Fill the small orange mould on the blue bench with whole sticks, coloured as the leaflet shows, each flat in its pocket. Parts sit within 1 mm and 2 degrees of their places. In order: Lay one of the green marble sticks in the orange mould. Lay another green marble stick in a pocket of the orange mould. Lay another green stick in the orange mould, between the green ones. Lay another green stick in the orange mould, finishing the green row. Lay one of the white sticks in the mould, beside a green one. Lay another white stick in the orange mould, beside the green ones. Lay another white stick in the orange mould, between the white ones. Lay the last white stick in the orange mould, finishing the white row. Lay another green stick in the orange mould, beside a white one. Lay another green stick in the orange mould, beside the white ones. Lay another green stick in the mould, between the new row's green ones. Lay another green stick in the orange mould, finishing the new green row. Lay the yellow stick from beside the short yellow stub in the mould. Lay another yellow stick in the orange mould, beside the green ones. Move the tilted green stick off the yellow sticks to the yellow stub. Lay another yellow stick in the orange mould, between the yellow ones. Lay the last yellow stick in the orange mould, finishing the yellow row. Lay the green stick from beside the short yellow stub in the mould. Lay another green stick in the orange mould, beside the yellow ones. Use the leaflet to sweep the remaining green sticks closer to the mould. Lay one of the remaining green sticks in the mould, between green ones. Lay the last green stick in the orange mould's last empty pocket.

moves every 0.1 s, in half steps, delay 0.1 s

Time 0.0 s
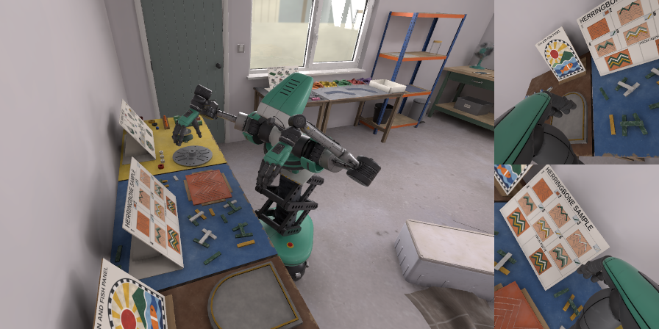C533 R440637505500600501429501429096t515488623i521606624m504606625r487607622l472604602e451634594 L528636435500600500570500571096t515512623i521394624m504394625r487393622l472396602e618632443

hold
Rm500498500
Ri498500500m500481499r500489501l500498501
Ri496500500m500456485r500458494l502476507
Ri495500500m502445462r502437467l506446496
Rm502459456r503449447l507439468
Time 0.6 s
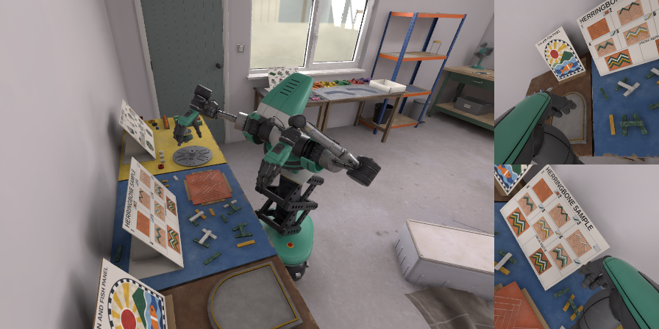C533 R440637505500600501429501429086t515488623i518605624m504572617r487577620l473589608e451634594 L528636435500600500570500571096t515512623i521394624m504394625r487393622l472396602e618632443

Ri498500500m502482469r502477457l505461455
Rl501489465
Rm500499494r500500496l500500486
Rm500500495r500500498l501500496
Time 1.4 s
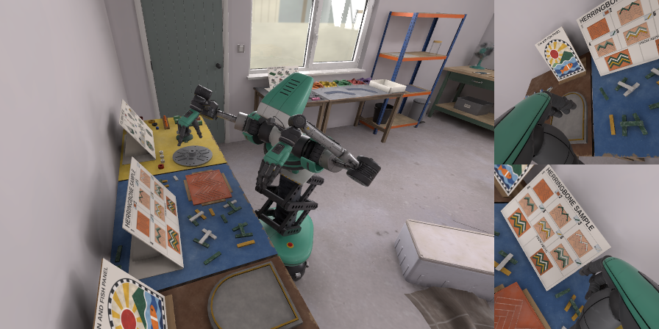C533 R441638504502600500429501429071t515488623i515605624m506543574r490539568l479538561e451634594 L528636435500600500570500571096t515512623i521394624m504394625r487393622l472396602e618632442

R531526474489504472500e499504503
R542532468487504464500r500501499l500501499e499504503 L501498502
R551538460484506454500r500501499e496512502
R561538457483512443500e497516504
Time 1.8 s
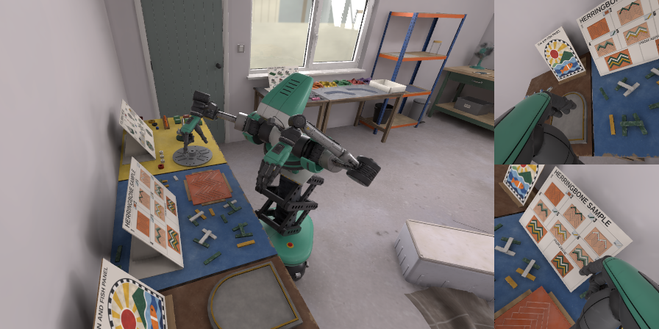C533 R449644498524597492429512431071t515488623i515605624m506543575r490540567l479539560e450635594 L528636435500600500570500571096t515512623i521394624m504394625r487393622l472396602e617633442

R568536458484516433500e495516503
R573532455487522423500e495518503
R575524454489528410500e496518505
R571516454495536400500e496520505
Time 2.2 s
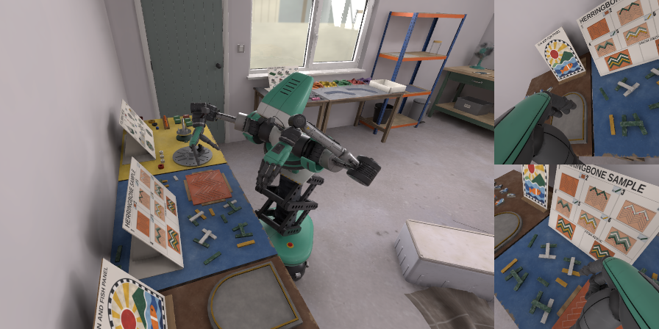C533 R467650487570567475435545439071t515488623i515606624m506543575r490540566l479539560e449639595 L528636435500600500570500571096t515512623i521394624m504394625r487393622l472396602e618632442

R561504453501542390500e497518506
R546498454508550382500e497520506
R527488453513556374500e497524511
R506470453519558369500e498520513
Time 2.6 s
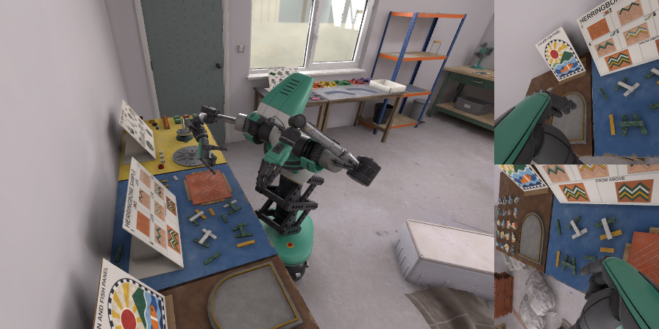C533 R478648476585502447473588460071t515488623i515606624m506543575r490540566l479539560e449643596 L528636435500600500570500571096t515512623i521394624m504394625r487393622l472396602e618632442

R489450456522560365500e501506513
R469440460524560361500e501502515
R449432466522560358500e503494519
R435426474517558361500e504488516
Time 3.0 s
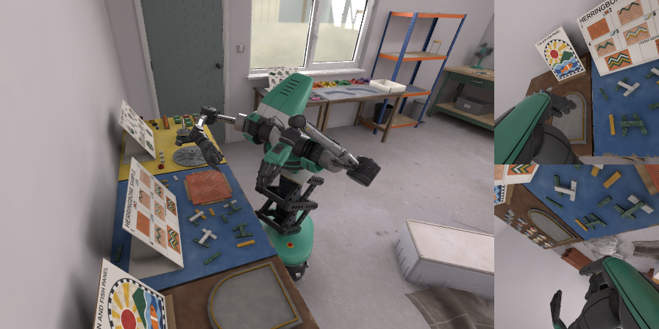C533 R470634466528453416548582471071t515488623i515606624m506543575r490540566l479539560e449643598 L528636435500600500570500571096t515512623i521394624m504394625r487393622l472396602e618632442

R427424483514556367500e505482513
R424438494511554371500e504480511
R425460505511550371500
R432488517512548372500
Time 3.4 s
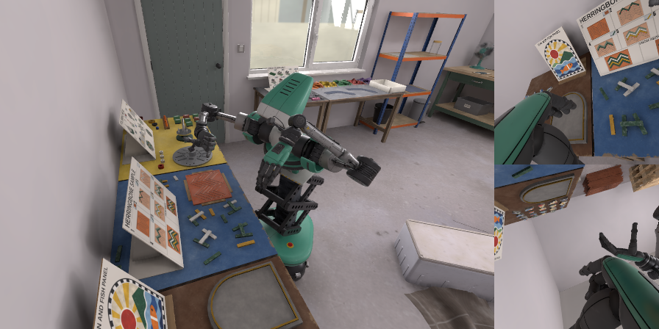C533 R454623464462466414583529452071t515488623i515606624m506543575r490540566l479539560e450640600 L528636435500600500570500571096t515512623i521394624m504394625r487393622l472396602e618632442

R441514526512548377500
R454542532514548380500e506488511
R460576540518548383500e506490515
R470608549522550386500e505494513
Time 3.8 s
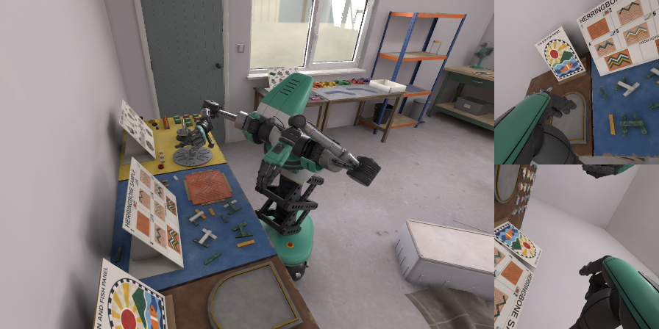C533 R441631470430525433560468426071t515488623i515606624m506543575r490540566l479539560e451636603 L528636435500600500570500571096t515512623i521394624m504394625r487393622l472396602e618632443

R482626558524554391500e502502512
R496626564525554400500e501506511
R511618565526552410500e502500512
R519602565526550422500
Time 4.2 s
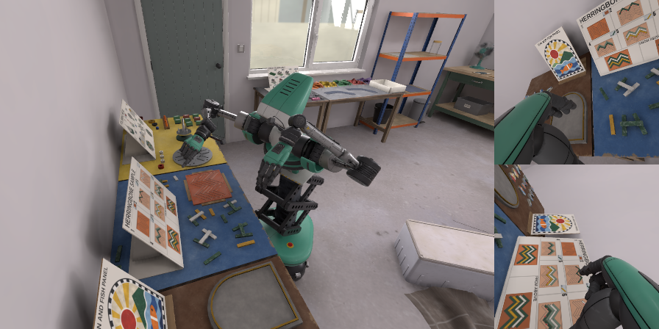C533 R440662485457585469491462408071t515488623i515606624m506543575r490540566l479539560e452637606 L528636435500600500570500571096t515512623i521394624m504394625r487393622l472396602e617633442

R526584563526546435500
R527570558523540446500
R527554549520534457500e502498504
R525540541518526467500
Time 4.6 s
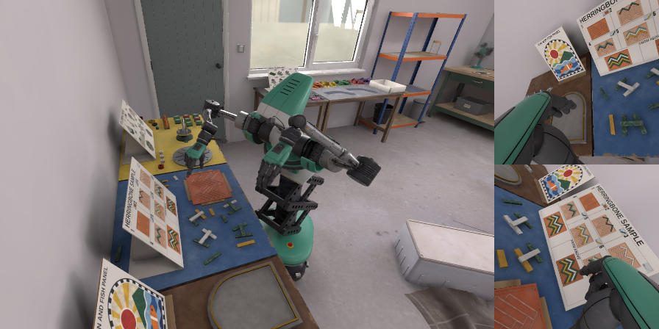C533 R446676496486599490456485411071t515488623i515606624m506543575r490540566l479539560e452638607 L528636435500600500570500571096t515512623i521394624m504394625r487393622l472396602e618632443

R519526531515518478500
R511514519508512486500
R505506509
R501500502502502499500
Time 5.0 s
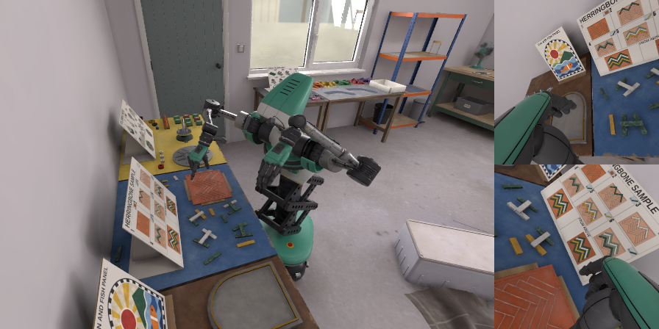C533 R450681502500600499445499417071t515488623i515606624m506543575r490540566l479539560e452638608 L528636435500600500570500571096t515512623i521394624m504394625r487393622l472396602e618632443

hold
hold
hold
hold
R501496502e497512499 L501496502e493508495
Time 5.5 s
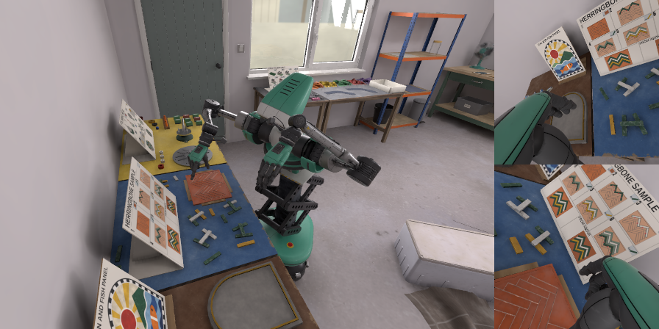C533 R450681502500600500444500417071t515488623i515606624m506543575r490540566l479539560e452637608 L528636435500600500570500571096t515512623i521394624m504394625r487393622l472396602e618632443

R503482501e489544492 L502482504498500501500e470526482
R503472501e487568484 L502470504e449538478
R498474501e491574480 L500472500e439542481
Re497582474 L498490496502500499500e438548486
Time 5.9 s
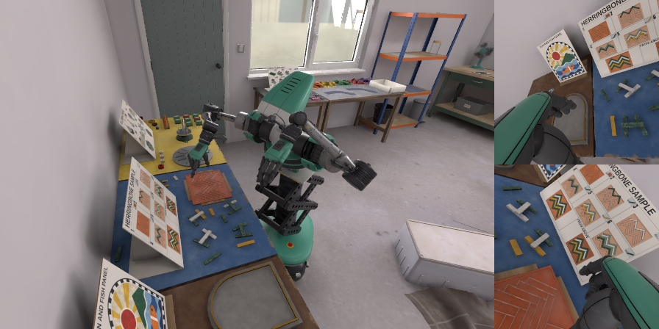C533 R450677502500600500445500417071t515488623i515606624m506543575r490540566l479539560e450648605 L528631435499600499570501571096t515512623i521394624m504394625r487393622l472396602e609638439

R497506499e499568478 Le454542491
Re500534491 L498504496
hold
hold
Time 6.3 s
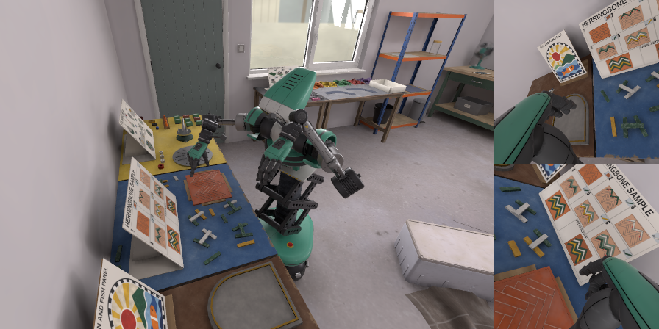C533 R449677502500600500445500417071t515488623i515606624m506543575r490540566l479539560e450657603 L528631435499600500570500571096t515512623i521394624m504394625r487393622l472396602e603644438

hold
B502501499
B507503497
B513506495
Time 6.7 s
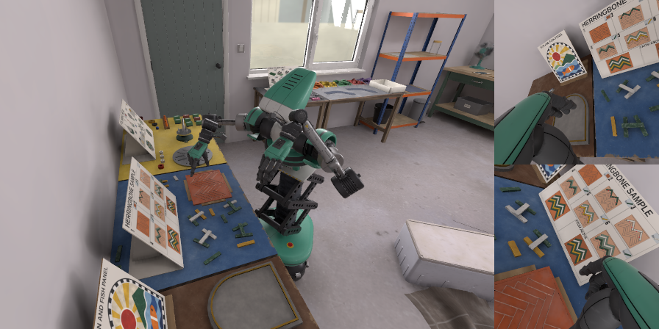C533 R450677502499600500445500417071t515488623i515606624m506543575r490540566l479539560e450657602 L528631435499600500571500571096t515512623i521394624m504394625r487393622l472396602e603644438

B519509492
B525512489
B530514487
B534516486
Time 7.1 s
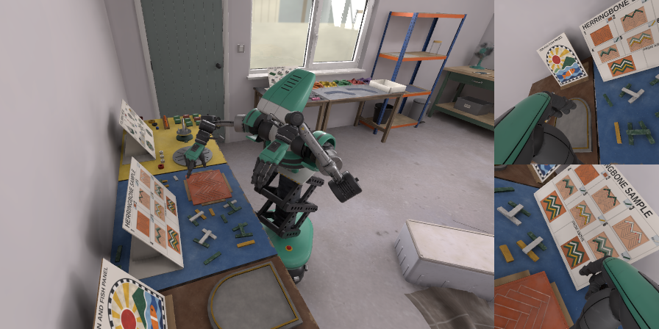C533 R445677497499600500442500418071t515488623i515606624m506543575r490540566l479539560e447657595 L521631427499600500572501569096t515512623i521394624m504394625r487393622l472396602e595644426

B536517485
B538518485
B538518485
R501498502 B537517485
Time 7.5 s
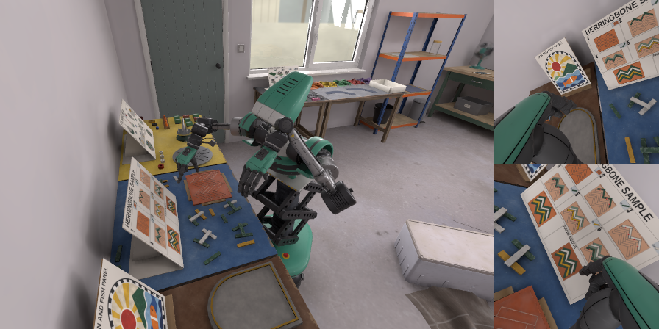C533 R437677488500600500439500420071t515488623i515606624m506543575r490540566l479539560e444657588 L511631415499600500575500566096t515512623i521394624m504394625r487393622l472396602e586644414

L500500500 B534516485
B531514487
B527512489
B522510491
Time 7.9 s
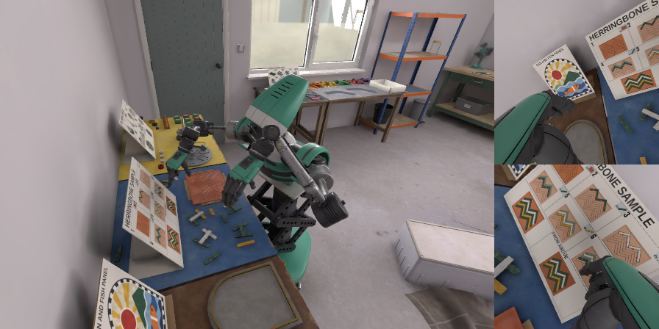C533 R428677478500600500436500423071t515488623i515606624m506543575r490540566l479539560e439657577 L498631402500600500578500563096t515512623i521394624m504394625r487393622l472396602e572644396

B515508493
B509504496
hold
hold
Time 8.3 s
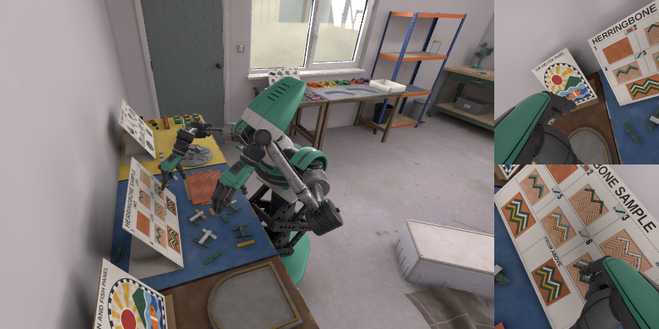C533 R424677475500600500435500424071t515488623i515606624m506543575r490540566l479539560e437657574 L493632397500600500579500562096t515512623i521394624m504394625r487393622l472396602e568644392

hold
hold
hold
R495494521500494500500t500505501i500496501 L519500494500496500500e522494499
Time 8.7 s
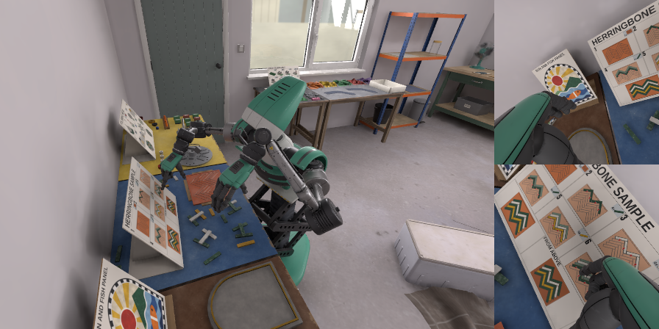C533 R424677475500600500435500424071t515488623i515606624m506543575r490540566l479539560e437657574 L493631398499600500579500561096t515512623i521394624m504394625r487393622l472396602e568644392

R492492548499488498500t500510502i500490502 L543498488500490500500e556488499
R484498584496478497500t500511501i500488501 L574496480500484500500e591480503
R481510611496472497500t500511500i500487496 L591496475500480500500e603480509
R477516624496468497500t500510494i500489491 L588498477500480500500e589490513
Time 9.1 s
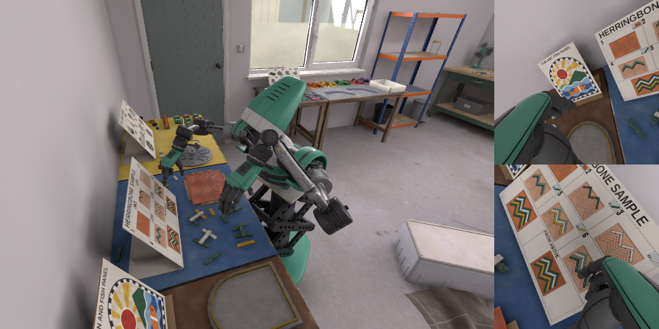C533 R421677487501600499443499418055t515498625i515594625m506543575r490540566l479539560e445654592 L504631394499600500574500568096t515512623i521394624m504394625r487393622l472396602e584640392

R475520625497466495500t500511488i500488484 L571498479501484497500
R472524623496464493500t501512483i501489486 L550500484501490497500
R465528615496462493500t501510487i501490492 L533500489501494497500
R446540580495458491500t501511493i501490498 L518500495500496500500
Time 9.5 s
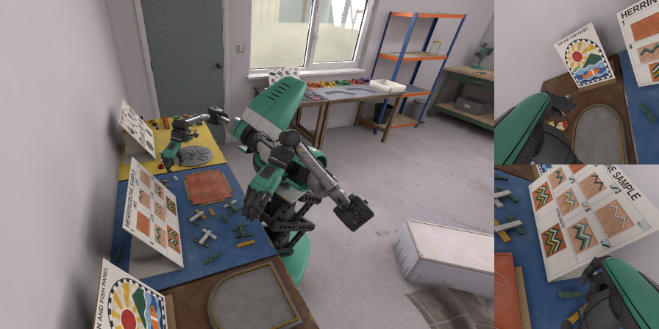C533 R417681512504600497465498406031t516514611i516577609m506543575r490540566l479539560e463644610 L517631391500600500566500575096t515512623i521394624m504394625r487393622l472396602e594641394

R425554534496454489500t500510498i501489500
R418560475495456487500t501511499i501495499
R422556429496464489500t500503500
R431550403500472491500t500503498i501494497m500500498r500500498l500500498e409562376
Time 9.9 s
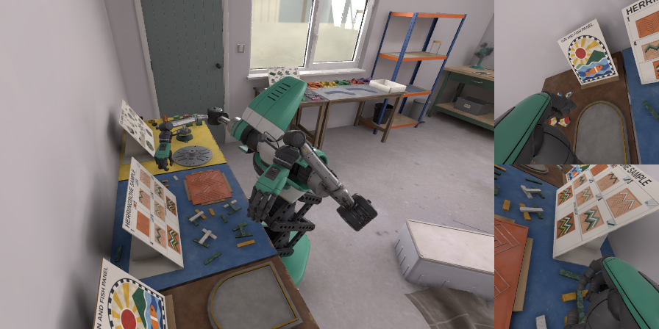C533 R402692515514599495494496400014t517526607i517567608m506543574r490540566l479539560e450654598 L519631390500600500565500576096t515512623i521394624m504394625r487393622l472396602e595641395

R436544400501476493500t500497500i500498501m500501500r500500499l500500499e425546368
R446538413500480496500t501502500i500499501l500500501
R458536432500486496500t500503500i500497500m500501500l500500501
R472530454501490497500t501510497i502491496m500500497r500501498l500500498
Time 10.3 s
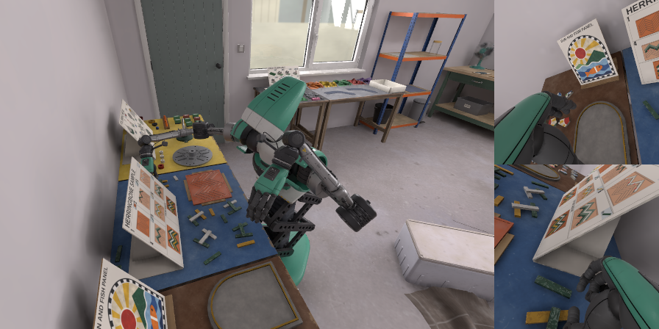C533 R391700499520598497509495401013t517526606i518565608m506544574r490540565l479539559e439661578 L519631390500600500565500576096t515512623i521394624m504394625r487393622l472396602e595641395

R485524472t500500499i500499500m500499500r500500501l501500500
R493512488t500499501i499504501m500500501r500500501
Rm500500502l500500501
Rt500499501
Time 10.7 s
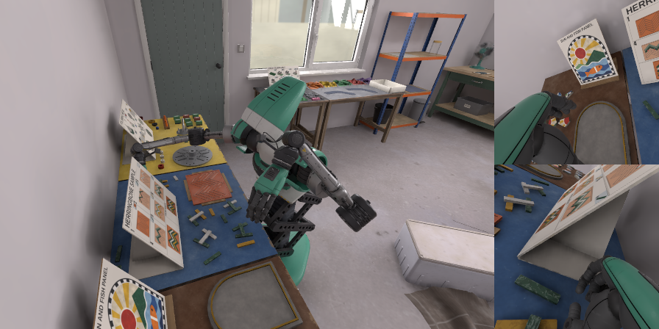C533 R387705492522598498514495401009t517529606i518563607m506544574r490540566l479539559e436663566 L519631390500600500565500576096t515512623i521394624m504394625r487393622l472396602e595641395

hold
R504500500
R527506503
R553512505
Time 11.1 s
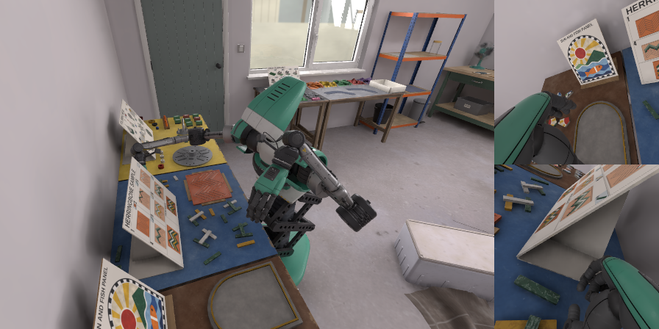C533 R388705492521598498513495401010t517529606i518565607m506544574r490540566l478539559e437664569 L519631390500600500565500576096t515512623i521394624m504394625r487393622l472396602e595641395

R566518507
R560518506
R541518505
R522518502
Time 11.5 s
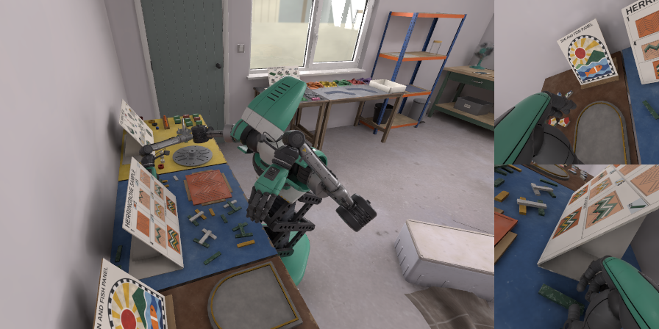C533 R400709493521598498513495401010t517529606i518565607m506544574r490540566l478539559e440665579 L519631390500600500565500576096t515512623i521394624m504394625r487393622l472396602e595641395

R509514500
R503512501
R498508501
hold
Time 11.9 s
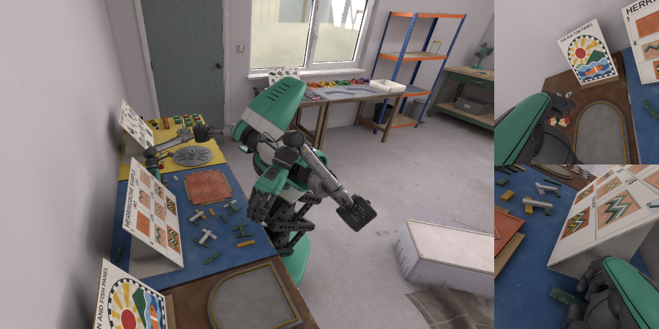C533 R402711493521598498513495401009t518530605i518565607m506544574r490540566l478539559e441665580 L519631390500600500565500576096t515512623i521394624m504394625r487393622l472396602e595641395

R500506500t499498502
hold
Rt499497503
hold
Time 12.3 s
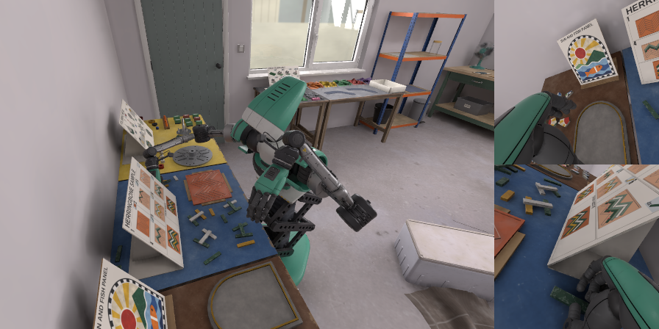C533 R402711493521598498513495401009t518530605i518565607m506544574r490540566l478539559e441665580 L519631390500600500565500576096t515512623i521394624m504394625r487393622l472396602e595641395

Rt499497503
R500508500500500500500t499497503
R500510500
R500500500t499496503
Rt499496504
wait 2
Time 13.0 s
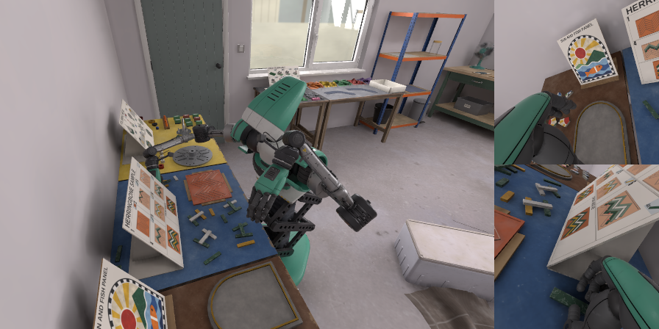C533 R402710493521598498513495401011t517528607i518565607m506544574r490540566l478539559e441665580 L519631390500600500565500576096t515512623i521394624m504394625r487393622l472396602e595641395

hold
hold
hold
R498502501
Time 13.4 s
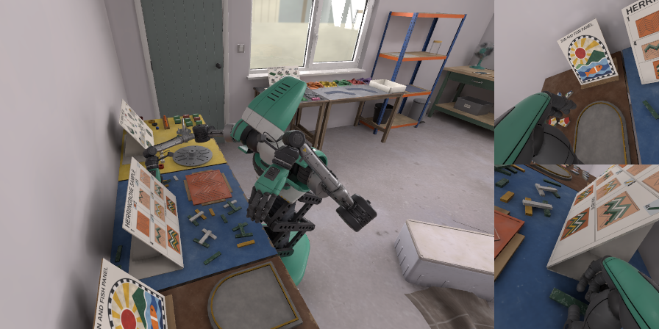C533 R402710493521598498513495401011t517528607i518565607m506544574r490540566l478539559e441665580 L519631390500600500565500576096t515512623i521394624m504394625r487393622l472396602e595641395

R498498501t500498501
R498498501
hold
R500498500t500501499
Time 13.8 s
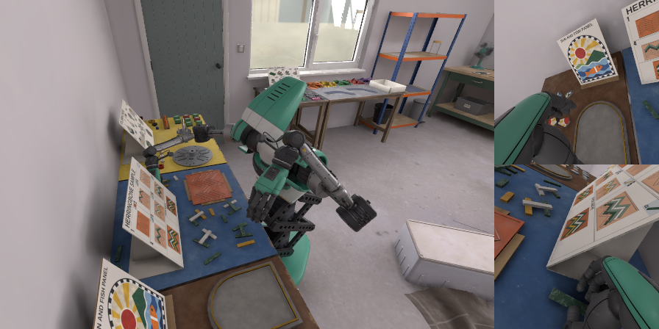C533 R402710493521598498513495401012t517527608i518565607m506544574r490540566l478539559e440665580 L519631390500600500565500576096t515512623i521394624m504394625r487393622l472396602e595641395

hold
Rt500502498
hold
R499500503
R499502503
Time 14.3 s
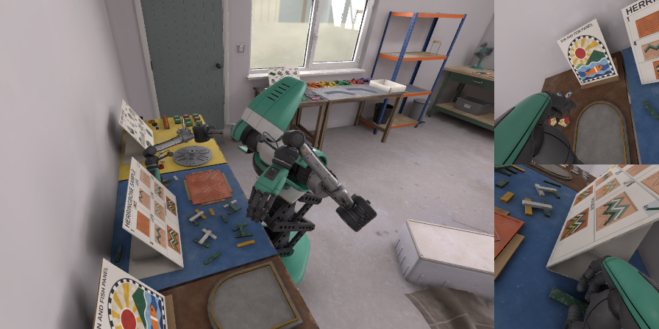C533 R402710493521598498513495401011t517528606i518565607m506544574r490540566l478539559e440665580 L519631390500600500565500576096t515512623i521394624m504394625r487393622l472396602e595641395

R500504504
R500506504
R500506504
R499506503
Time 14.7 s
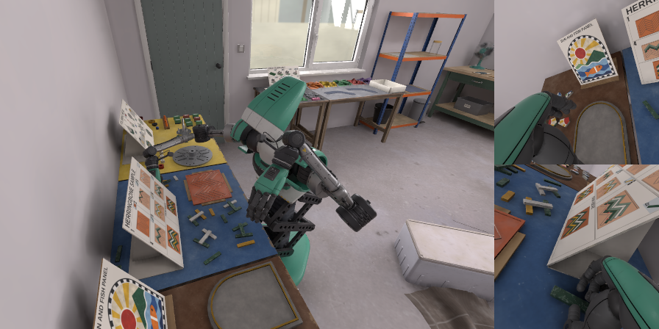C533 R402711494521598498513495401011t517529606i518565607m506544574r490540566l478539559e441665580 L519631390500600500565500576096t515512623i521394624m504394625r487393622l472396602e595641395

R500506500
R500504500
hold
hold
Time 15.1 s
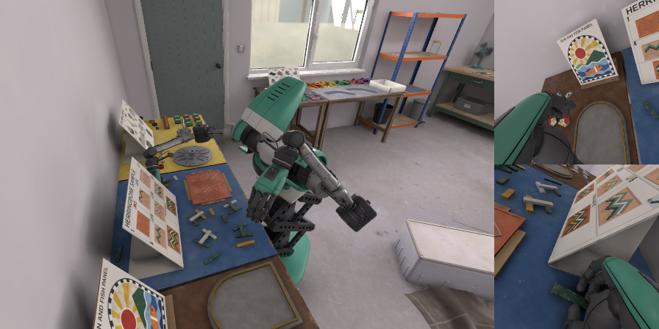C533 R402712494521598498513495401011t517529606i518565607m506544574r490540566l478539559e441666580 L519631390500600500565500576096t515512623i521394624m504394625r487393622l472396602e595641395

hold
R500502500
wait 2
R501502502
hold
R500500500
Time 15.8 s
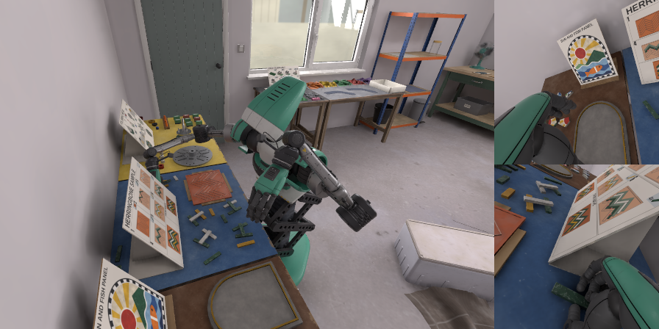C533 R402712494521598498513495401010t517529606i518565607m506544574r490540566l478539559e441666580 L519631390500600500565500576096t515512623i521394624m504394625r487393622l472396602e595641395

Rt500500501
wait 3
Rt501499500
hold
R500498500
R500492500t500499501
R500490500
Rt499500500
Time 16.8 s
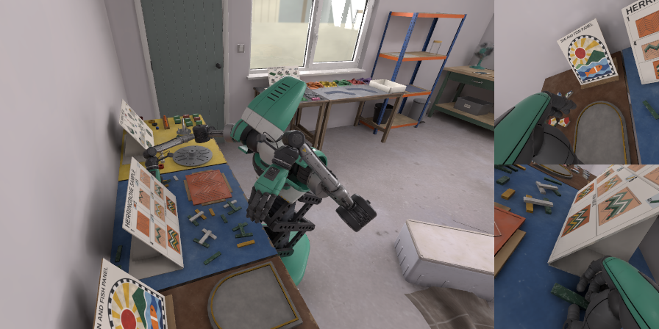C533 R401711494521598498513495401011t518528607i518565607m506544574r490540566l478539559e441666580 L519631390500600500565500576096t515512623i521394624m504394625r487393622l472396602e595641395

hold
hold
Rt500504500i500497501
Rt500505500i500495501
hold
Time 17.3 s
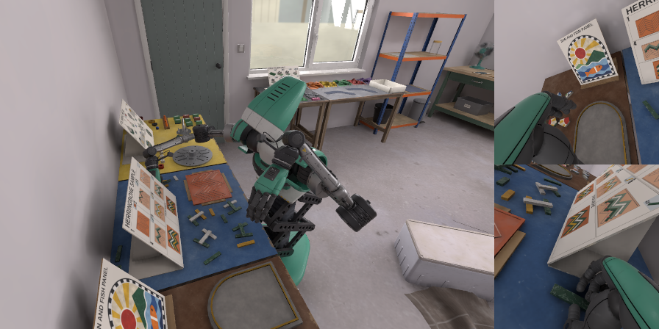C533 R401711494521598498513495401008t517530607i518564608m506544574r490540566l478539559e441665580 L519631390500600500565500576096t515512623i521394624m504394625r487393622l472396602e595641395

Ri501494500
Ri501494499
Rt500502500i501494499
Rt500499499i500498498
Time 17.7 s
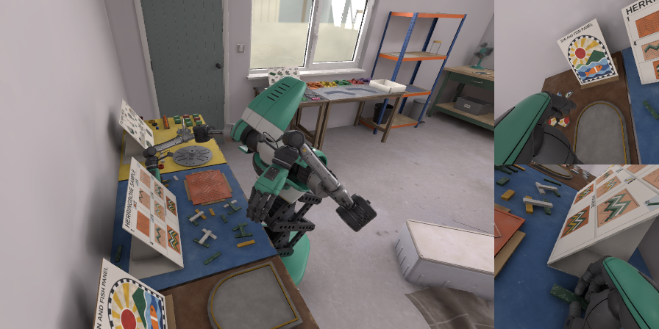C533 R401711494521598498513495401003t517533607i518558609m506544574r490540566l478539559e441665580 L519631390500600500565500576096t515512623i521394624m504394625r487393622l472396602e595641395

Rt501502497i501496497m500500498r500500498l501500499
Rt501505497i501495497m500500497r500500497l501500497
Rm500500497
Ri501494497m500500497r500500497l501500497
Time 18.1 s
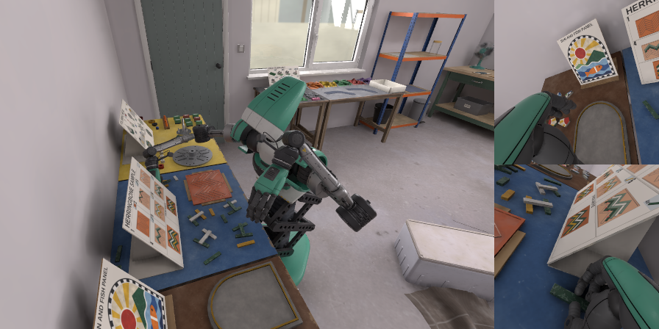C533 R401711494521598498513495401003t518533607i519558608m506544571r490540563l479539557e441665580 L519631390500600500565500576096t515512623i521394624m504394625r487393622l472396602e595641395

Rt500505497m500500497r500500497
Rm500500497l501501498
Rm500500497r500500497l500500498
hold
R501498502m500500497r500501497l500500498
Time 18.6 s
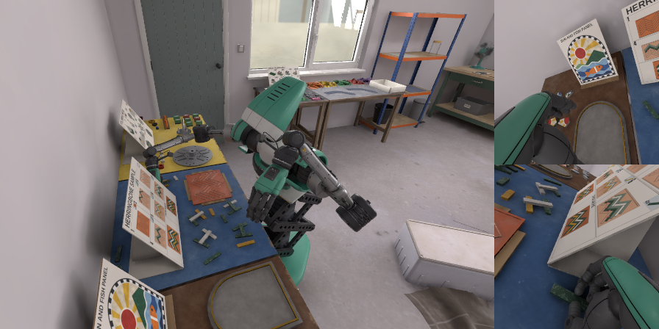C533 R401711494521598498513495401003t518533607i519558608m506544567r490540560l479539554e441665580 L519631390500600500565500576096t515512623i521394624m504394625r487393622l472396602e595641395

R501492502
R500484500m500500497l500501498
R500474500
R502466499m500501498r499501499l500501499
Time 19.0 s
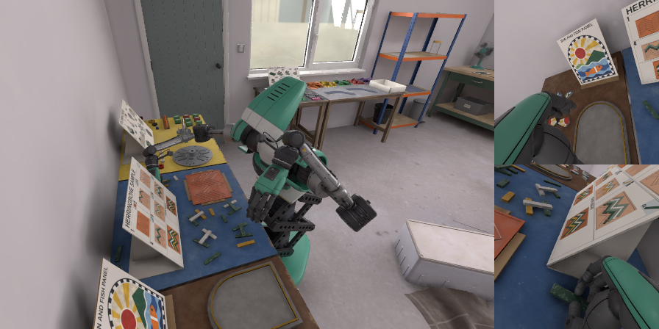C533 R401708494521598498513495401003t518533607i519558608m506544564r490541557l479540552e441665580 L519631390500600500565500576096t515512623i521394624m504394625r487393622l472396602e595641395

R500460500
R500460500
R501466502r500501499l500501499
R501476502
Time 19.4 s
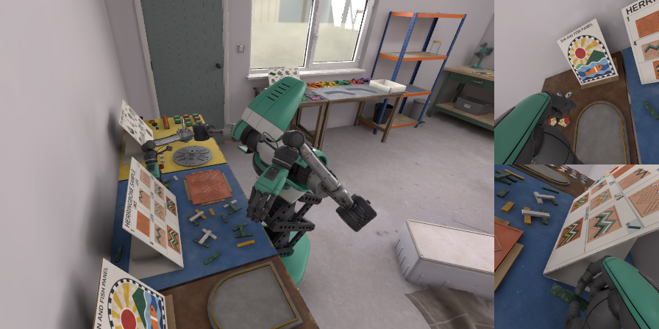C533 R402701494521598498513495401003t518533607i519558608m506545562r490542557l478541551e440663580 L519631390500600500565500576096t515512623i521394624m504394625r487393622l472396602e595641395

hold
hold
hold
R500496500 L501496502
R502484499498500501500e504500498 L504484503e493496499
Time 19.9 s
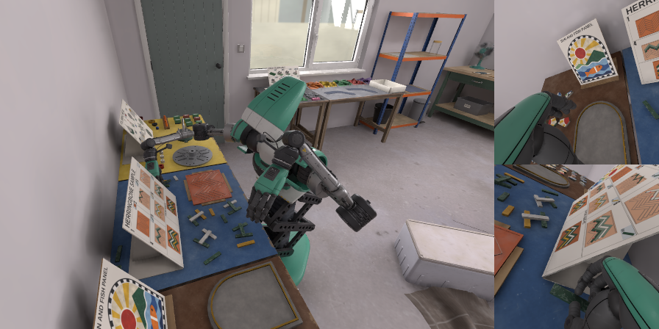C533 R402699494521598498513495401003t518533607i519558608m506545562r490542556l478542550e440663580 L519631390500600500565500576096t515512623i521394624m504394625r487393622l472396602e595641395

R502464499e509496491 L504466503498500501500e488484500
R503448501e512488484 L505450504e488470502
R502440504e512482480 L505442504e486462503
R503450501e512480480 L503450501e491462505
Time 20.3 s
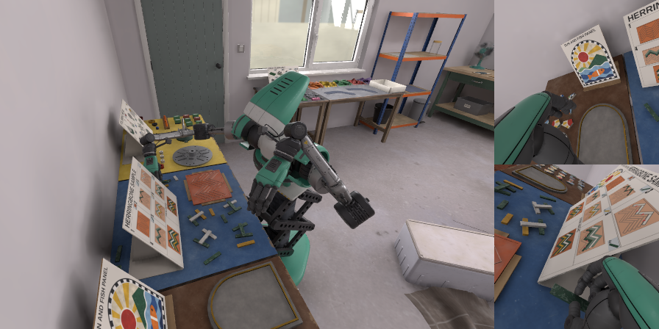C533 R402689494521598497513494401003t518533607i519558608m506545562r490542556l478542550e442660577 L520622391499600499565501576096t515512623i521394624m504394625r487393622l472396602e592636395

R500458500e513476482 L499458498500500500500e497462506
R499460498e513474482 L499460498e499460507
R499460498e513474482 L499460498e499462507
R500464500e514478479 L499464498e498464505
